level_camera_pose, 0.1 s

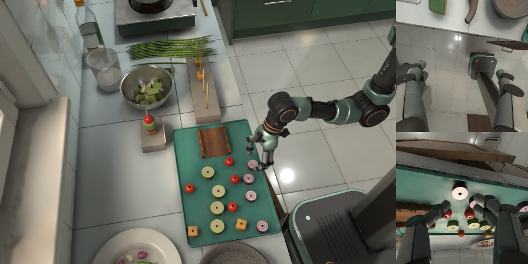R 162 958 541, -26 95 -18, 41 -6 -91, 43, tips 0 -31 145, 12 29 147, -12 29 147. L 361 736 27, 0 100 0, -25 0 97, 126, tips 0 75 145, 12 -74 147, -12 -74 147. Base. Camera 1014, -2 82 57, 100 3 0
R541739385474595482541494409043t500500500i500500500m500500500 L590684257500600500475500597126t500500500i500500500m500500500 B500500500

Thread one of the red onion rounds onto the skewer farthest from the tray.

R540739386474595482541494409042
